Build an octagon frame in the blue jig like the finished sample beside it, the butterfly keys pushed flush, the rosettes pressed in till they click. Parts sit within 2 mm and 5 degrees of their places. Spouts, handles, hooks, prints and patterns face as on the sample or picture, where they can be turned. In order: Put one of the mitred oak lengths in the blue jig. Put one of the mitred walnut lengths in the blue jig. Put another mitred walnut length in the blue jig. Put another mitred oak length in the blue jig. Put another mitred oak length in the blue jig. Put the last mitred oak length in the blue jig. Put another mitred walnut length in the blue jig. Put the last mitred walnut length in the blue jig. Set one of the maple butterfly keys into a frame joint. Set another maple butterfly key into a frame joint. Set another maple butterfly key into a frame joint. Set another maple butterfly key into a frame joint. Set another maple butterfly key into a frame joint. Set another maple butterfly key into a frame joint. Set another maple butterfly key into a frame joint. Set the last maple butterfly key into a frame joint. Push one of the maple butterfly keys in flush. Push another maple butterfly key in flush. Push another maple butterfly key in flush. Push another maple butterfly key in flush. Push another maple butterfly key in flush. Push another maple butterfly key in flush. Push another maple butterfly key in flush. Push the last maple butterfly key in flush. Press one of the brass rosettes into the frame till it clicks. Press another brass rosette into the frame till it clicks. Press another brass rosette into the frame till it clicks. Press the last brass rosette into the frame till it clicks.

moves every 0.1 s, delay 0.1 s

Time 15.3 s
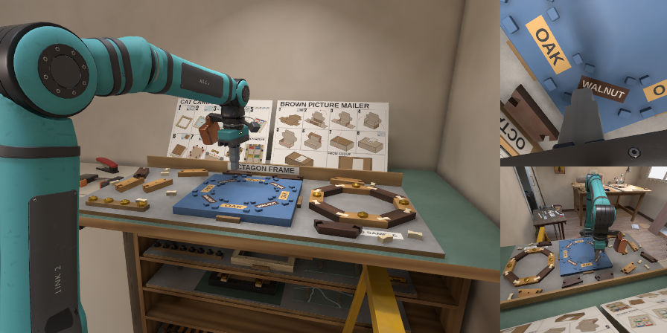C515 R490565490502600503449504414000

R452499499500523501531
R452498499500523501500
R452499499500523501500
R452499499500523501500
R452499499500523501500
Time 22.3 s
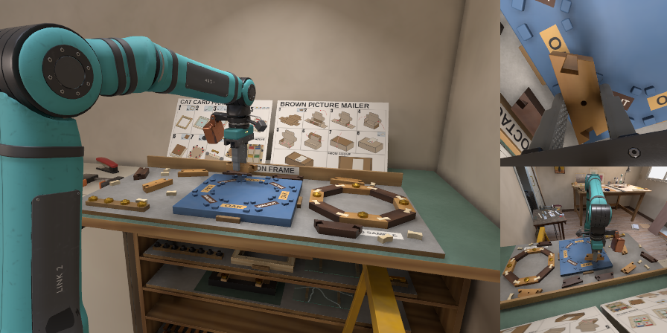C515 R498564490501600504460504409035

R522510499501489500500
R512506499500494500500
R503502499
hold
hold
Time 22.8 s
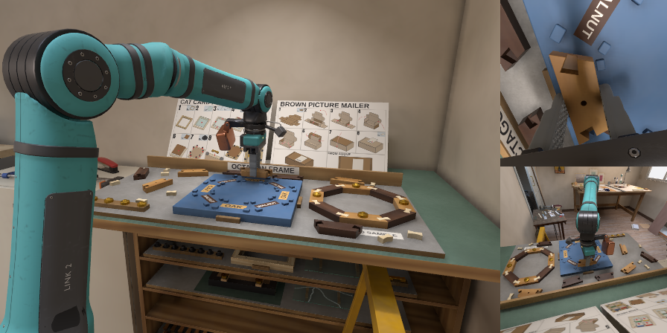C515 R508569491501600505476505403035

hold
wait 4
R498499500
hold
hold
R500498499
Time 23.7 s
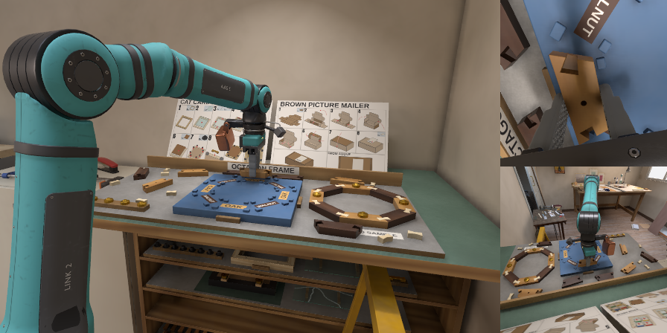C515 R507569491501600505476505403035

hold
R500500499501500500500
R499503499
R499504499
R500504499
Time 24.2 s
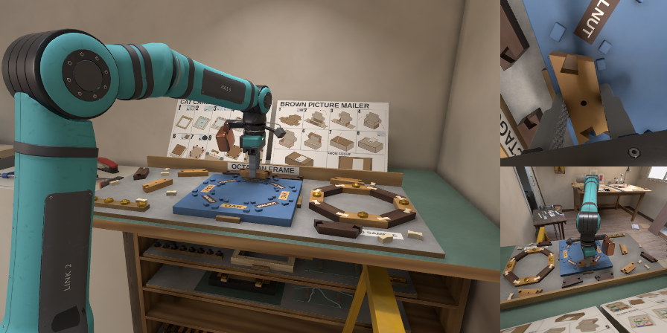C515 R507570491501600505476505403035

R500503498
R499503497
R498502497
R498502498498500500500
R499502499496500500500
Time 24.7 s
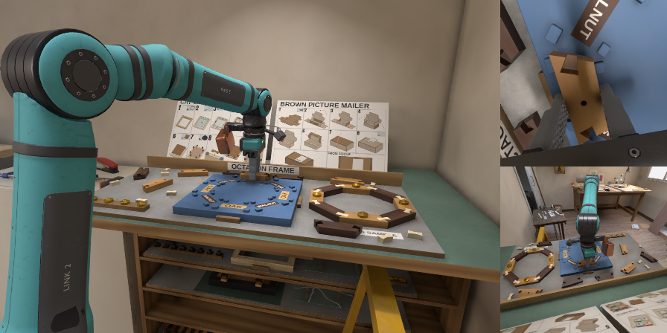C515 R507571490501600506476506403035

R499504499495500501500
hold
R500502499
hold
hold
R500501499500500500510
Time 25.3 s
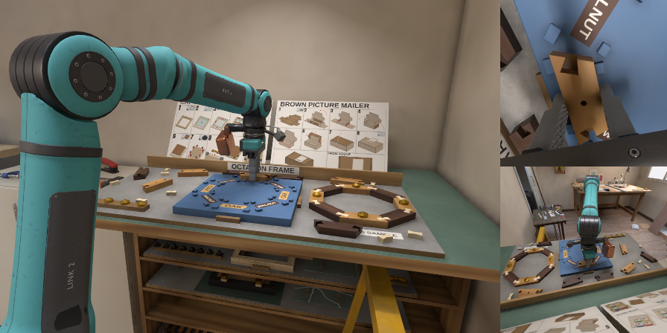C515 R507572490500600501476501403035

R500501499500500500509
hold
hold
R499496499
R499493500
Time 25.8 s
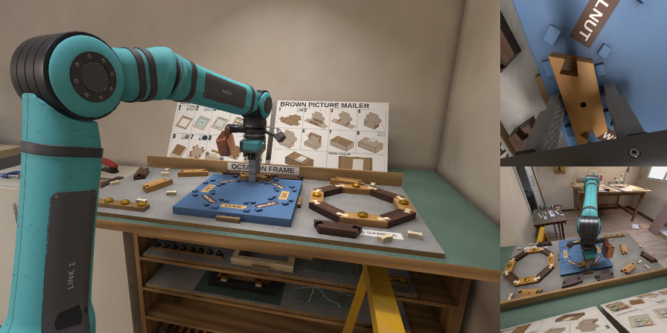C515 R507573490500600501476501403044

R500485500
R502476501
R511473504500499500503
R524478510500497500500
R540488517500496500500
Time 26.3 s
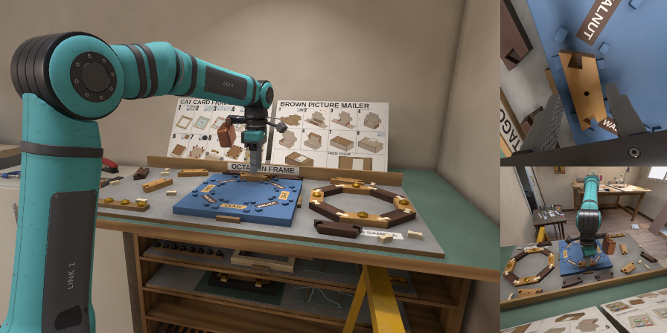C515 R509565491500600501476501403047

R552496523500494500500
R555502524499494500500
R551507522499494500500
R539508516500496500500
R523506509
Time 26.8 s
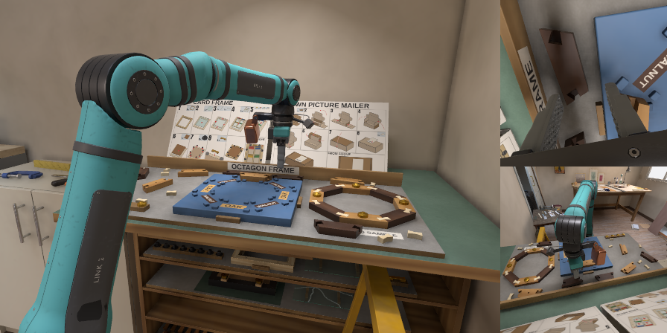C515 R531565502499600500484500401047

R509503504
hold
R500500500
hold
hold
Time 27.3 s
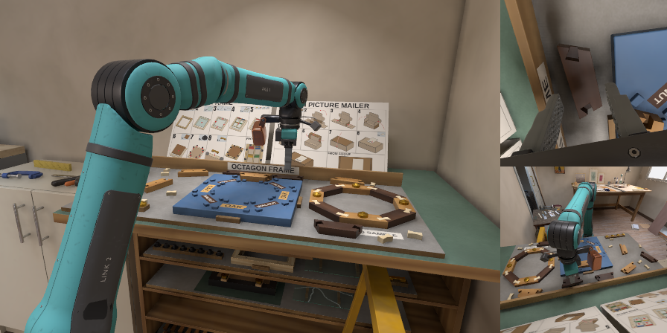C515 R535567504499600500486500401047

R499506499500499499500
R498512500
R498518500
R499519500
R499518499
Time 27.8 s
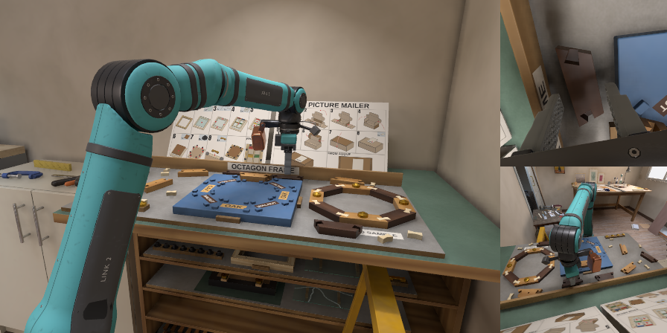C515 R535571504500600500486500401047

R499517499
R499512499
R499508500
R499504500
hold
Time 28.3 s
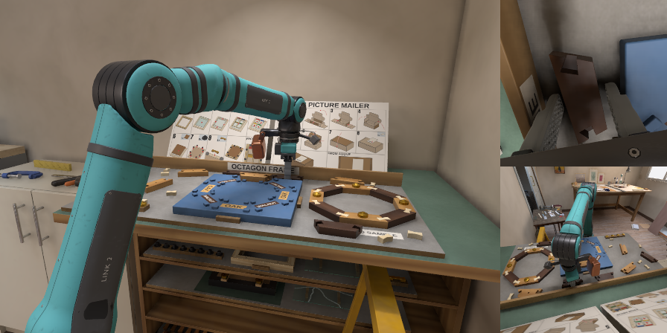C515 R535578504500600500486500401047

R499499499
R499498499500500500460
R499498499500500500460
R499499499500500500465
hold
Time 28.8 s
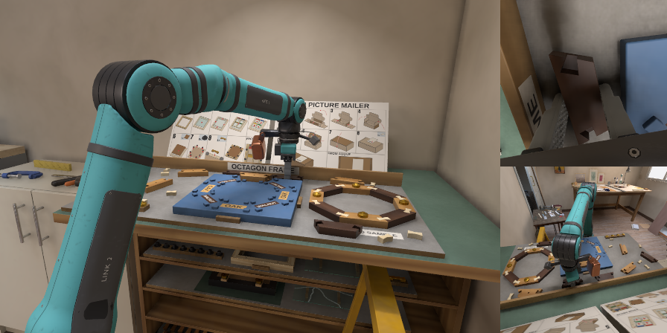C515 R535578504500600500487500401035

R499498500
R499495500
R499490500
R499480499
R499471499
R499466498500501500500
R498466497500503500500
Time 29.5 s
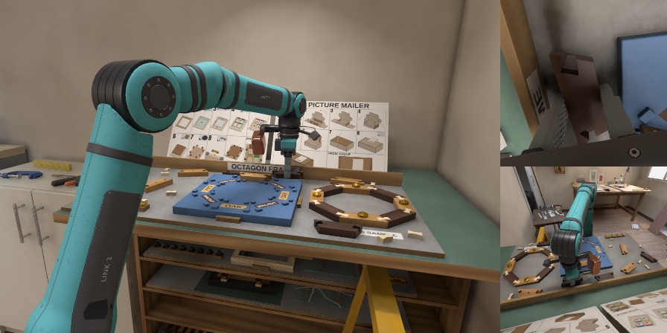C515 R535573504500600500487500401035

R497475492500507500500
R494484488501512499500
R492493482501517499500
R490496480501520499500
R491499479501521500500
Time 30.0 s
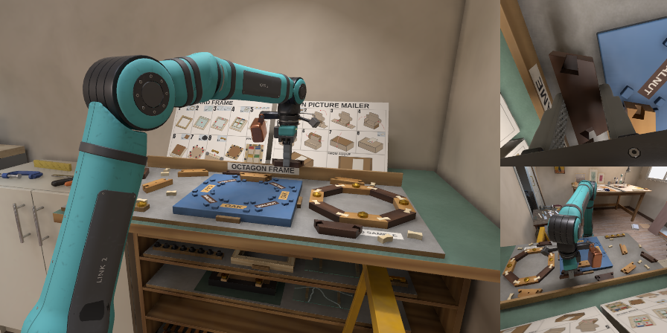C515 R534563500500600501474501404035

R491499478501522500500
R491499478501522500500
R490498478501522499500
R490498478501521499500
R490499478501522499500
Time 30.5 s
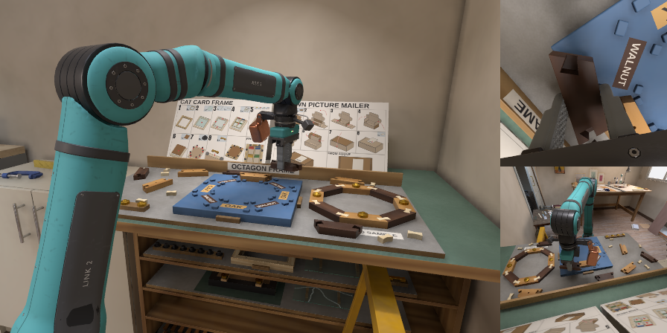C515 R530563490501600502443502418035

R490500478501522499500
R491501478501521499500
R492504481501519499500
R493507484501515499500
R495507489500510499500
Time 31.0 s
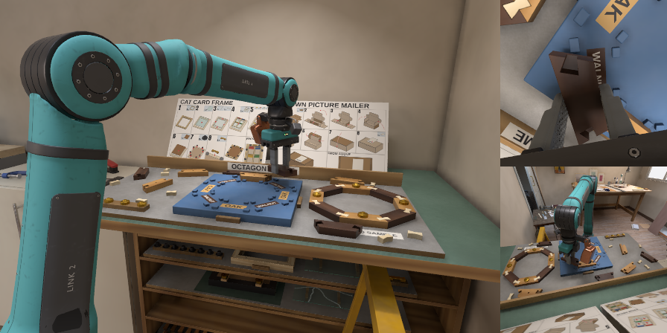C515 R527564481503600503420504441035

R497505494500505499500
hold
R499500499
hold
hold
R499502499
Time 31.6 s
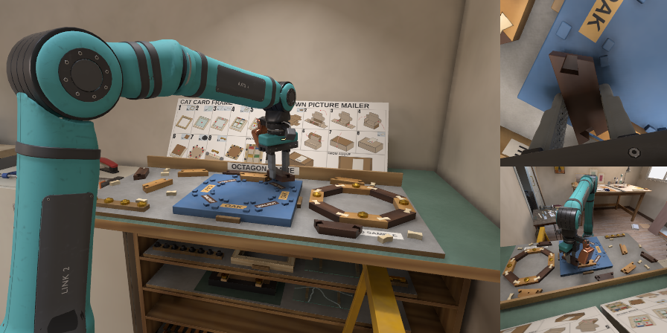C515 R526567478505600503415505448035

R499505499500501500500
R499507499
R498507499
R497506498
R496505498
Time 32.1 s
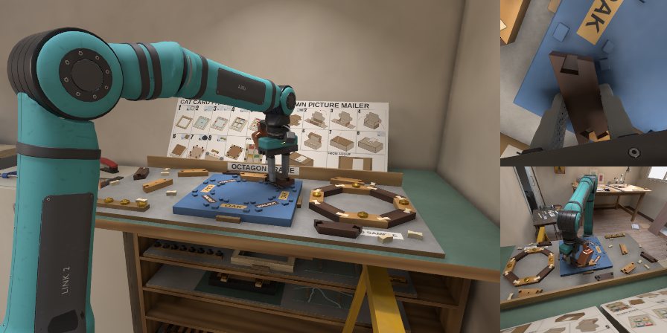C515 R525570478505600503414505449035

R496503497
R496502498
R497502498499500502500
R499502499498500503500
R499503499498500504500
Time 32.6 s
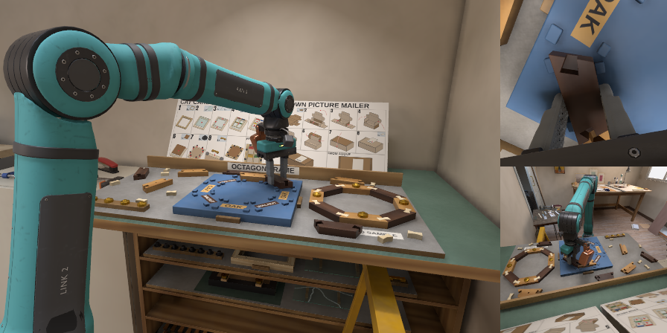C515 R524572478504600502414505449035

R500504500498500504500
hold
hold
hold
R499499500500500500510
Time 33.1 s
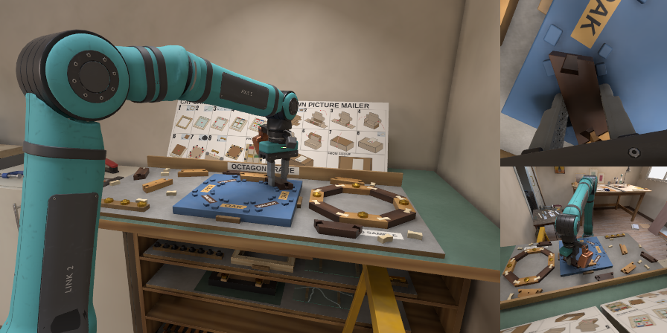C515 R525573478500600500414500449035

R499499499500500500509
hold
R499499499
hold
R499496500
R499490500
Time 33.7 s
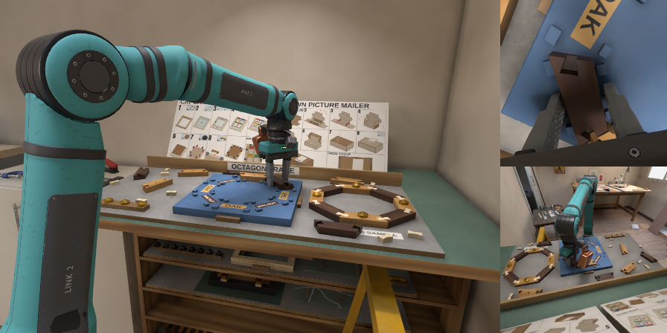C515 R525573478500600500414500449044

R497480502500501500500
R495473505500503500500
R488473515500508500500
R482479525500513500540
R475488535500518500540
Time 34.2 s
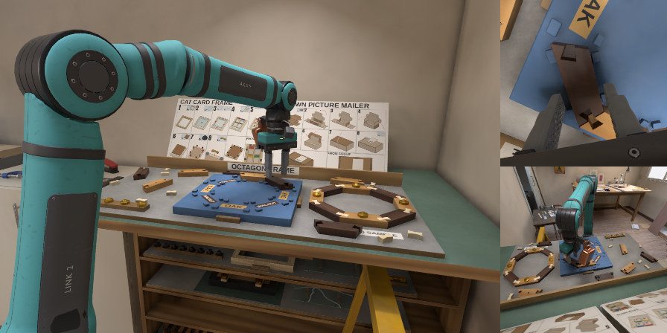C515 R523565480499600500412500452044

R472495540500521499540
R470498541500522499520
R469499542501522500500
R469499542501522500500
R469499542501522500500
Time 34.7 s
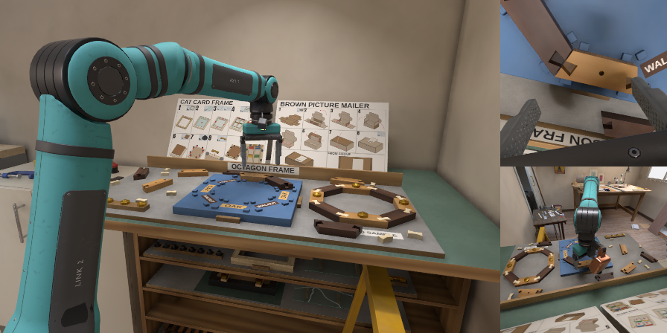C515 R511563497500600500402500481100

R470500542500522500500
R471503541500522500500
R474507537500520500500
R478510530501516500500
R486509519501510500500
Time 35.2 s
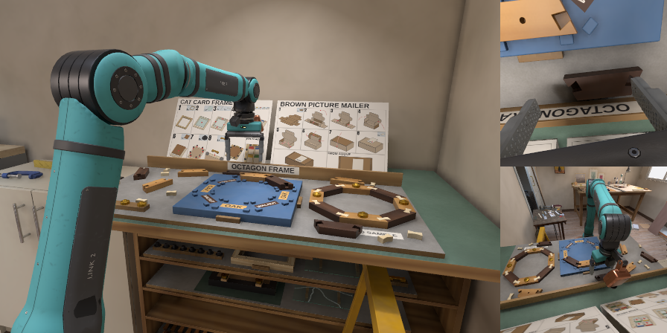C515 R498564515500600499401501515100

R493506510501505500500
hold
hold
hold
hold
hold
